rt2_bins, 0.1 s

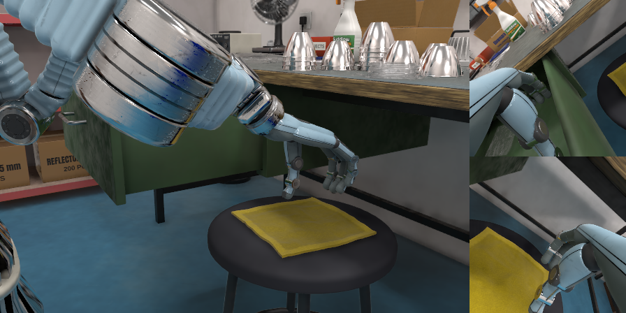R 599 -243 575, -1 0 -100, 99 -16 -1, 71, tips 16 41 128, 25 129 127, 6 129 127, -11 130 122, -27 132 106. L 495 60 705, 0 0 -100, -100 0 0, 108, tips 16 -23 126, 25 -155 127, 7 -155 127, -11 -156 122, -28 -156 103. Camera 104 -742 820, 54 80 -27, 83 -56 -1

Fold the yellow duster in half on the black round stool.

0 141 135 122 128 128 128 124 128 131 129 128 125 128 128 125 128 128 125 128 128 126 128 128 128 128 128 128 128 0 128 128 128 128 128 128 128 128 128 128 128 128 128 128 128
